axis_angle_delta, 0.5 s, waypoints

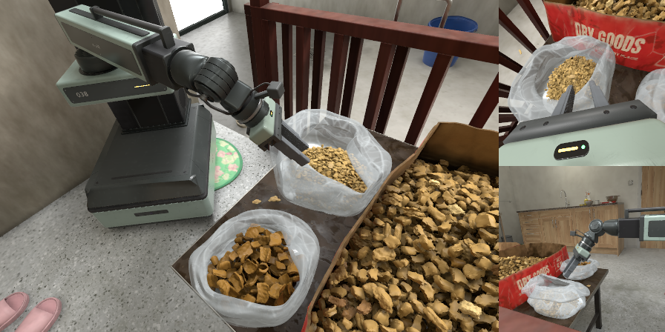R 494 568 122, 10 63 -77, 99 -16 0, 36. Camera 956 472 582, -69 -5 -72, 6 99 -12

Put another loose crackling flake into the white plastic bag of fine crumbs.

position: 2.7 -8.5 -2.3; rotation: -0.98 0.19 0.00 9.3
